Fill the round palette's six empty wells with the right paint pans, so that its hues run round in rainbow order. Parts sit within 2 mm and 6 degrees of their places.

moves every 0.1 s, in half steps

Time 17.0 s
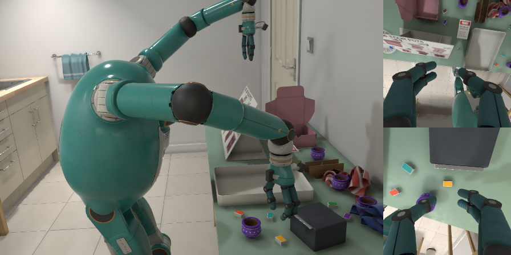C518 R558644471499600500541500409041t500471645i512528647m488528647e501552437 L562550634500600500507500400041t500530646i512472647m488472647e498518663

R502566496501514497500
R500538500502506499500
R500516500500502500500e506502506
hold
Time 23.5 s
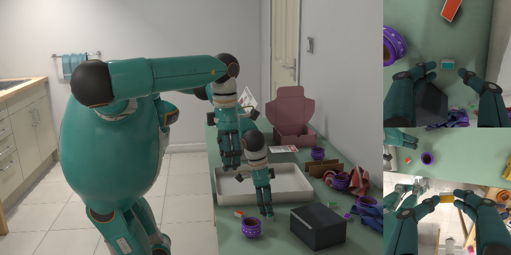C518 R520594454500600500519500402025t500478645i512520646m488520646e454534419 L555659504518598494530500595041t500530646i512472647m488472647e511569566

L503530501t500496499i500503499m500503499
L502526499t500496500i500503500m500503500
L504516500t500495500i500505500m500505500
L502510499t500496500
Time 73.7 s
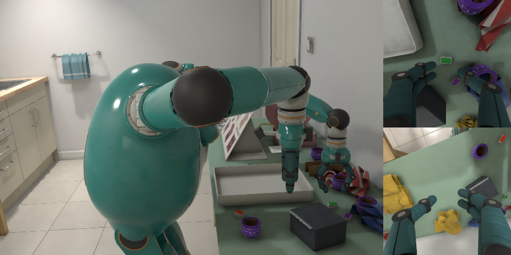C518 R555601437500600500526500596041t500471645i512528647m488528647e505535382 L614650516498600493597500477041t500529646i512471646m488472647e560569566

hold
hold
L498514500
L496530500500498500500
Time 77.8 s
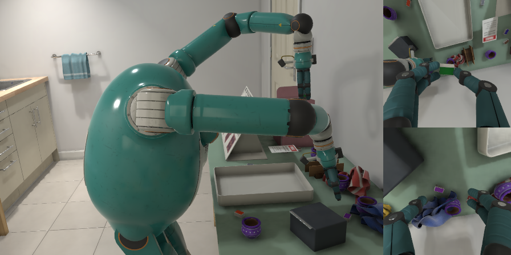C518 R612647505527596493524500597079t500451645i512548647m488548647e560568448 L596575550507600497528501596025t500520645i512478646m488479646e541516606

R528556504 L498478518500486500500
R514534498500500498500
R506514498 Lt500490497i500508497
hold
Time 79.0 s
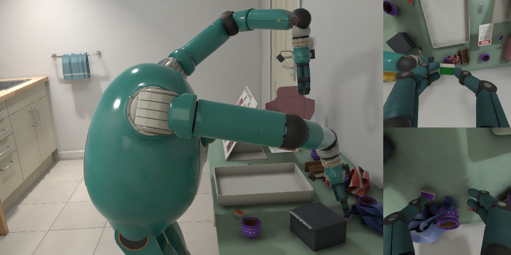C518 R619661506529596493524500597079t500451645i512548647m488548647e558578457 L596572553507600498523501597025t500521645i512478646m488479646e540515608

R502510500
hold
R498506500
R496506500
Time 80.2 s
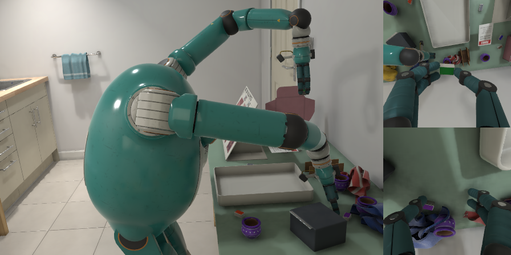C518 R612663511529596493524500597079t500452646i512548647m488548647e559578458 L596572553507600498523501597025t500521645i512478646m488479646e540514607

R488498534t500499499
R492500532
R496500530
R498500526
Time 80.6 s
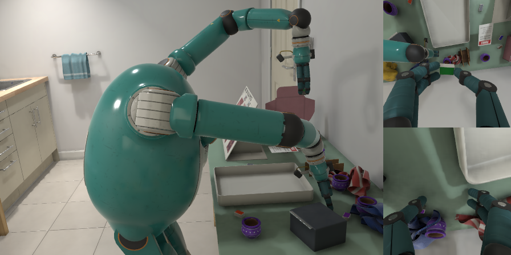C518 R610663518529596493524500597080t500451645i512548647m488548647e558579464 L596572553507600498523501597025t500521645i512478646m488479646e540514607

R498500520
R498500512
R500500506
hold
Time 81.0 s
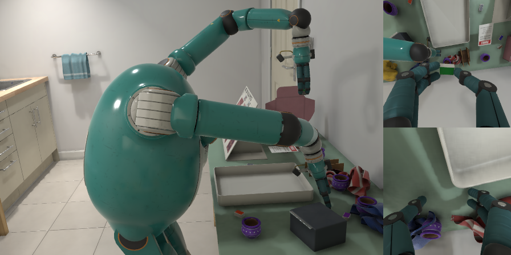C518 R610662521529596493524500597080t500451645i512548647m488548647e557579467 L596572553507600498523501597025t500521645i512478646m488479646e540514607

hold
hold
R498494500t500509500i500492500m500491500
R496486498t500512500i500488500m500488500
R500474492500502502500t500511500i500488500m500488500
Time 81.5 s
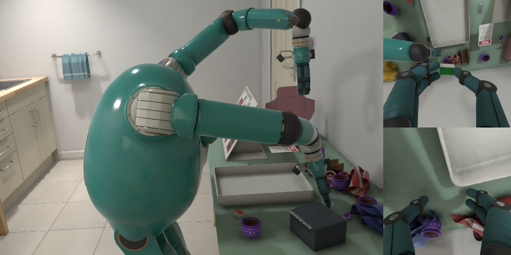C518 R610661522529596493524500597073t500454645i512545647m488544647e558578466 L596572553507600498523501597025t500521645i512478646m488479646e540514607

R504468480502506506500t500511500i500488500m500488500
R510472454502510510500t500501500i500499500m500499500e506476462
R514480428504514512500t500505500i500496500m500496500 L500500500
R514486420504512510500t500504500i500495500m500495500
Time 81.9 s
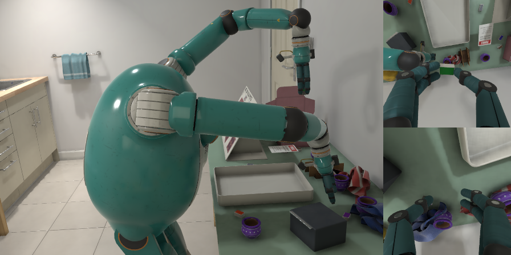C518 R611655514524597493529500596053t500464645i512534647m488534647e559574457 L596572553507600498523501597025t500521645i512478646m488479646e539514607

R508494426502510508500i500495500m500495500
R506504446500506506500t500501500i500499500m500499500
R506512468500504504500t500505499i500496499m500497499
R504516486t500502500i500498500m500499500
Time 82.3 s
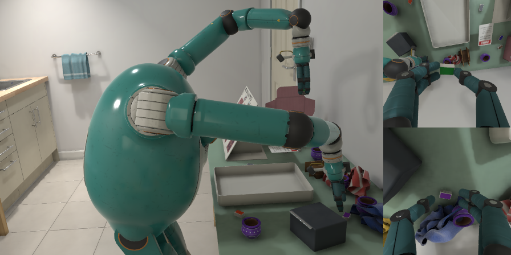C518 R613655500518598493535500594045t500468645i512530647m488530647e559574448 L596572552507600498523501597025t500521645i512478646m488479646e540514607

R504514496t500503499i500496499m500497499
Rt500499500i500500501m500501500
R500502500t500500501i500501500m500500501
Ri500501500m500500501
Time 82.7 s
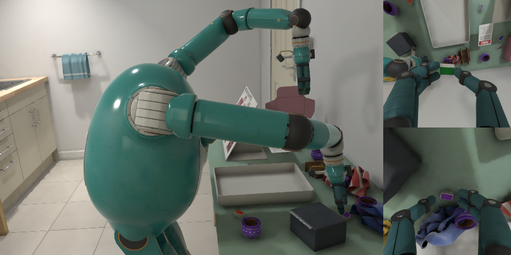C518 R613657499518598493536500593041t500470645i512528647m488529647e559575449 L596572553507600498523501597025t500521645i512478646m488479646e540514607

hold
R500502500
R502510498
R504520498
R506524498
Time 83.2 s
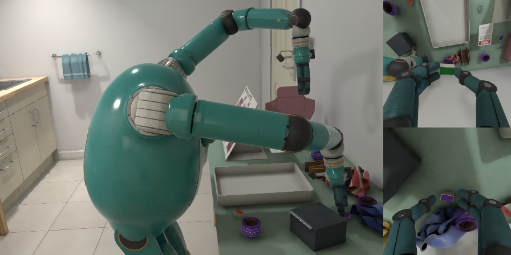C518 R614659499517598493536500593041t500471646i512528646m488528647e559577449 L596572553507600498523501597025t500521645i512478646m488479646e540514607

R506522498
R504518498
R502516500t500502499i500498500m500498499
R502512500t500504499m500497499
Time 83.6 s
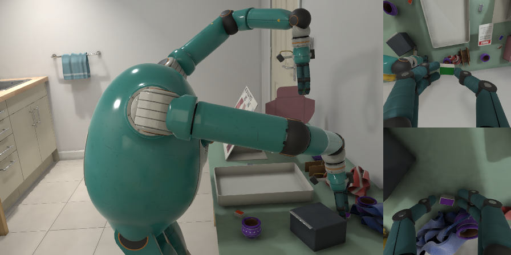C518 R615664498517598493536501593040t500471646i512528646m488528647e558579451 L596572553507600498523501597025t500521645i512478646m488479646e540514607

R502508500t500502500m500498500
Rt500503500m500498500
Rt500506498i500496499m500495499
Rt500504500i500497500m500496500
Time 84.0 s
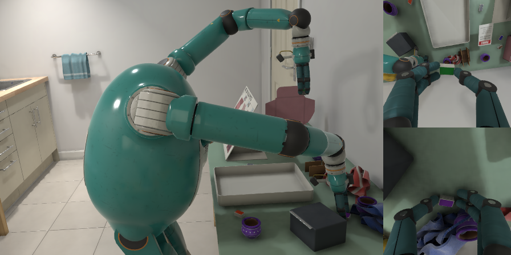C518 R615664499518598493536500593032t500476644i512526646m488524646e558580452 L596572553507600498523501597025t500521645i512478646m488479646e540514607

Rt500504500i500496500m500496500
Rt500502501i500497501m500497501
Rt500503501i500497501m500496501
Rt500499500i500496500m500501500
Ri500496500
Ri500495500m500501499
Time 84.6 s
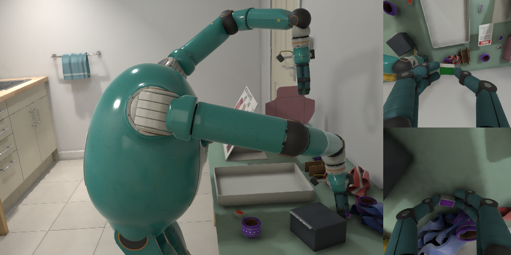C518 R615664499518598493536500593028t500477645i512522646m488523647e558580451 L596572553507600498523501597025t500521645i512478646m488479646e540514607

Rt500501500i500501501m500499500
Rt500504499i500499500m500496499
Rt500508498i500497499m500493499
Rt500509497i500495498m500492498
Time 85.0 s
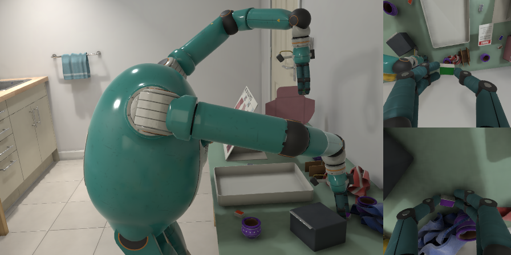C518 R615664498518598493536500593024t500480645i512520646m488522647e558580451 L596572553507600498523501597025t500521645i512478646m488479646e540514607

Rt500507498
Rt500507498m500491498
Rt500505499i500499500m500492498
Rt500504499i500500501m500493498
Rt500503499i500501501
Rt500505499
R498502500t500506498i500499500m500492498
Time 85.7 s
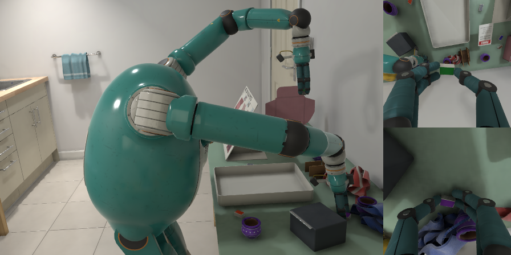C518 R615664498518598493536500593022t500480645i512517645m488522647e558580451 L596572553507600498523501597025t500521645i512478646m488479646e540514607

R494500502m500491498
R490500504t500507498i500498500
R482500512t500506499i500499500e502492498
R476500518t500503499i500502500m500494498e502492502
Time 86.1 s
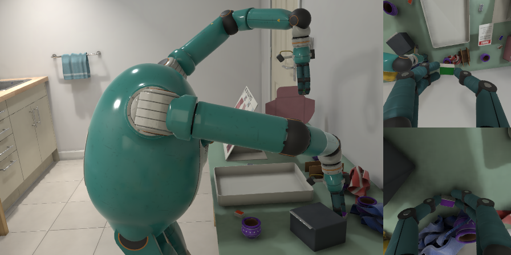C518 R612664500518598493536500593021t500481645i512515645m488522647e558579451 L596572552507600498523501597025t500521645i512478646m488479646e540514607

R474500526t500502500i500503501m500494499
R476502532
R480502534
R482502536
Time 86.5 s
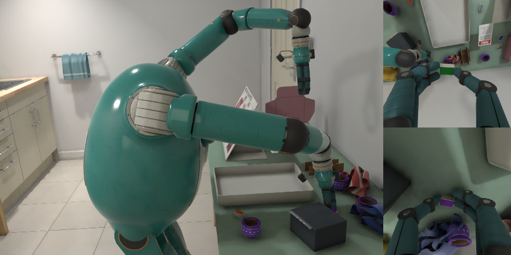C518 R607664507518598493536500593023t500479646i512518646m488521647e558579454 L596572553507600498523501597025t500521645i512478646m488479646e540514607

R486502532t500505499
R492502526t500505498i500500499m500494498
R496502516t500506498i500499500
R498502510
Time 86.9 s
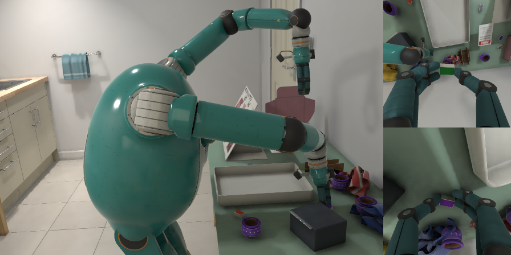C518 R606664512518598493536501593022t500480645i512517645m488521647e558580458 L596572553507600498523501597025t500521645i512478646m488479646e540514607

Rt500501500m500498500
Rt500499500i500502500m500501500
Rt500497500i500504500m500502500
Rt500496500i500505500m500503500
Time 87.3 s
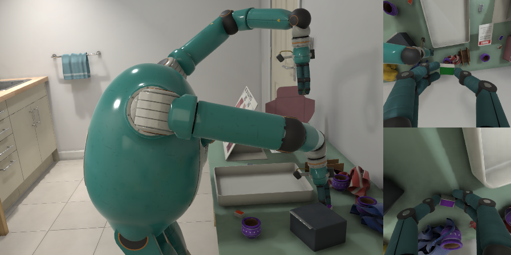C518 R605664512518598493536500593026t500478645i512518645m488523647e558580458 L596572553507600498523501597025t500521645i512478646m488479646e540514607

Rt500495500i500506501m500504500
Rt500492500i500511501m500506500
Rt500494500i500513502
Ri500513501
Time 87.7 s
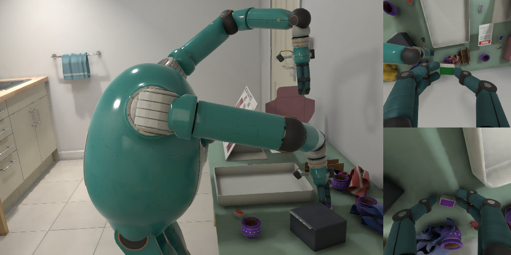C518 R606664512518598493536500593040t500471646i512526646m488529647e558580458 L596572553507600498523501597025t500521645i512478646m488479646e540514607

Ri500511501
hold
Ri500506501
hold
Ri500503502
hold
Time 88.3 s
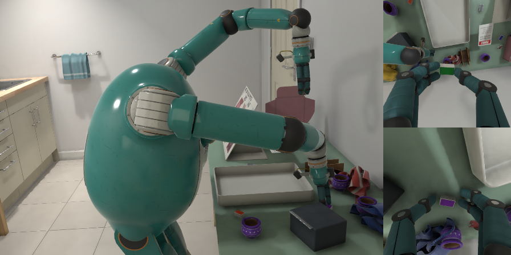C518 R606664512518598493536500593044t500470646i512532646m488529647e558580458 L596572553507600498523501597025t500521645i512478646m488479646e540514607

R500504500500502500500i500502502
R504502498502508504500i500501501
R506500496504516510500
R508498496506524514500
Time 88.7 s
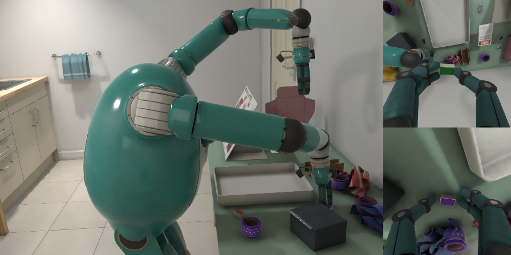C518 R606664512512599495544500590044t500470646i512533648m488529647e558580458 L596572553507600498523501597025t500521645i512478646m488479646e540514607

R510498498508528514500i500499500
R510500498508526514500i500497500
R508502498506522512500i500496499
R506502496504516508500
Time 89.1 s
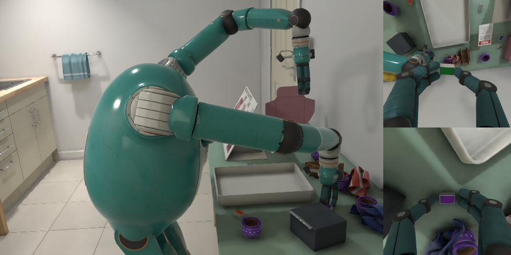C518 R608664511502600499559500580043t500470646i512530647m488529647e557582462 L596572553507600498523501597025t500521645i512478646m488479646e540514607

R502502498504510506500
R502502500
hold
hold
Rt500504500i500496500m500495500
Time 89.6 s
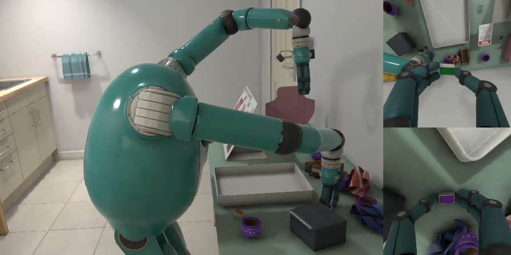C518 R608664511500600500562500579042t500470646i512529647m488529647e557583463 L596572553507600498523501597025t500521645i512478646m488479646e540514607

Rt500505500i500495500m500494500
Rt500505500i500495500
Rt500505500i500495500m500494500
Rt500505500i500495500m500494500
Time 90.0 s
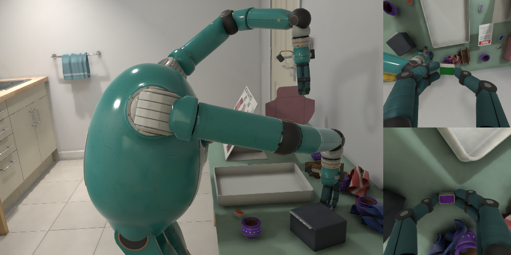C518 R608664511500600500562500579030t500476646i512523647m488523647e557583463 L596572553507600498523501597025t500521645i512478646m488479646e540514607

Rt500505500i500495500m500494500
Rt500501500i500495500m500499500
Rt500503499i500498499m500497499
Rt500507497i500496498m500494497
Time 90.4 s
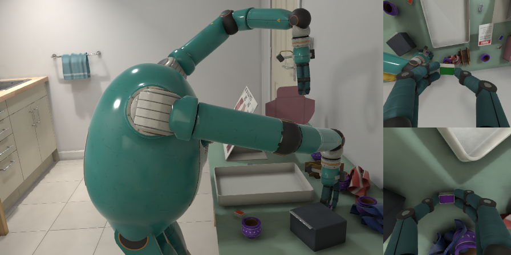C518 R608664511500600500562500579027t500477646i512521647m488521647e557583463 L596572553507600498523501597025t500521645i512478646m488479646e540514607

Rt500512496i500493498m500491497
Rt500512496i500492498m500491497
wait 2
Rm500491497
R500498500
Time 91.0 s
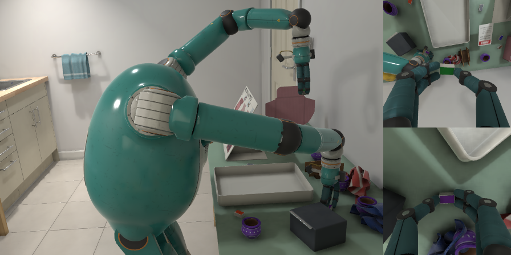C518 R608664511500600500562500579025t500478645i512521647m488520647e557583463 L596572553507600498523501597025t500521645i512478646m488479646e540514607

R500492500
R500484500
R500478500
R500476500
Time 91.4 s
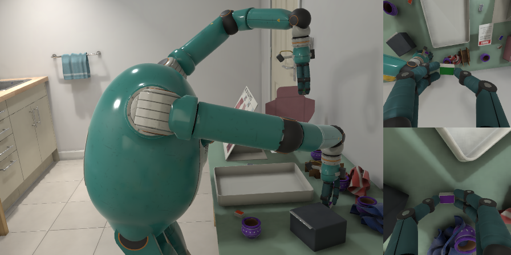C518 R608661511500600500562500579025t500478645i512521647m488520647e557581461 L596572553507600498523501597025t500521645i512478646m488479646e540514607

R500484500
hold
hold
R498482500500498500500e506482494
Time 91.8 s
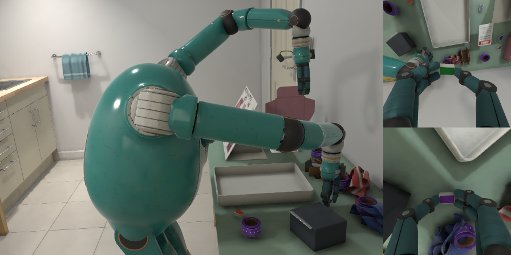C518 R608659511500600500562500579025t500478645i512521647m488520647e558580461 L596572553507600498523501597025t500521645i512478646m488479646e540514607

R494458498500492500500
R488434492498482500500
R476420486498474502500
R464414478500464502500
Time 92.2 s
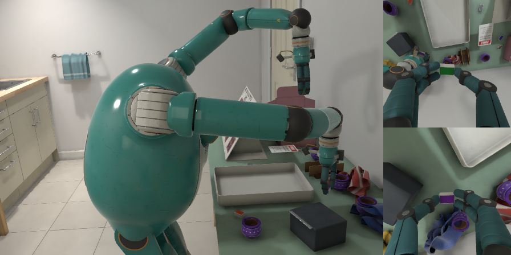C518 R604644509500600499548501587025t500478645i512521647m488520647e560572453 L596572553507600498523501597025t500521645i512478646m488479646e540514607

R454416470500456502500
R448420466500450502500e496446432
R442424462498444504500e492446434
R440428456498440504500e488454436
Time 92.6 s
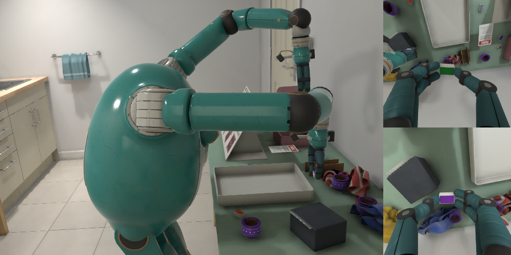C518 R592626501500600499511501599025t500478645i512520647m488520647e559560438 L596572553507600498523501597025t500521645i512478646m488479646e540514607

R442432454500436504500e484460436
R442430454500434504500e478458440
R440432454498436504500
R438430454498436504500
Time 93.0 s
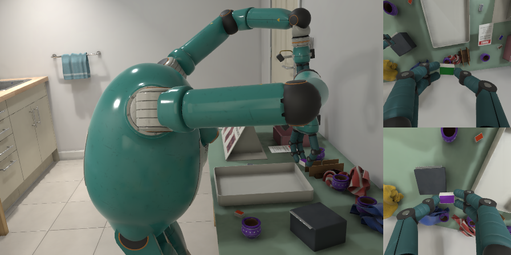C518 R579611491500600498463502593025t500478645i512520647m488520647e554551424 L596572552507600498523501597025t500521645i512478646m488479646e539514607

R436432454500438506500
R438432458500444506500
R442438462500450504500
R454450472500460502500
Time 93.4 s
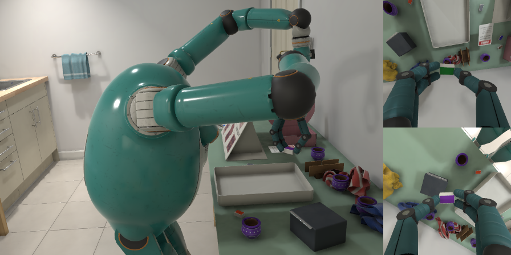C518 R566597482499600497429501570025t500478645i512520647m488520647e547544413 L596572552507600498523501597025t500521645i512478646m488479646e539514607

R468464480500472502500
R482482490
R494496498498496502500
hold
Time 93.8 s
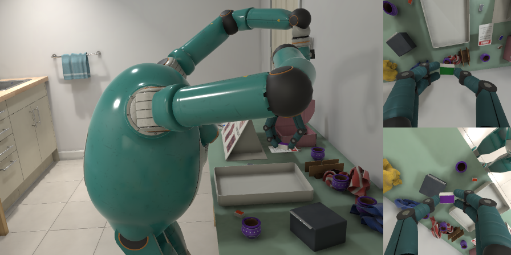C518 R562593480498600497422501563025t500478645i512520647m488520647e545542410 L596572553507600498523501597025t500521645i512478646m488479646e539514607

hold
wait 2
B500501501
B499504502
B497507504
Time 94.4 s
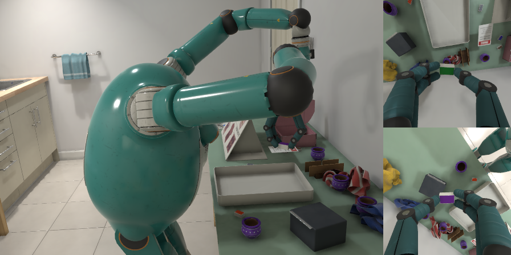C518 R562593481498600497422500563025t500478645i512520647m488520647e545542411 L596572553507600498522501597025t500521645i512478646m488479646e539514608

B496511506
B494515508
B493518510
B492521512
